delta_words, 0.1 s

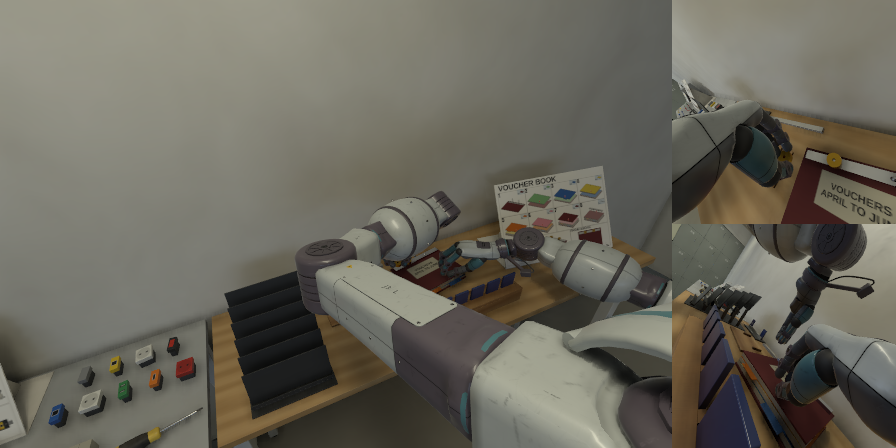R 300 756 800, -57 81 13, -79 -58 18, 5, tips 22 46 153, 33 71 155, 9 72 154. L 137 708 814, 0 100 0, 96 0 -27, 15, tips 21 -41 153, 34 -76 154, 9 -76 154. Base. Camera 822, -6 55 83, 99 10 0

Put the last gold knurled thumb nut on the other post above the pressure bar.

R left 1 down 8 tipaway 0 open 14t499486503i501500501m500500500 L right 49 up 10 away 44 cw 1 close 15t503484495i498509497m500508497 B500500500
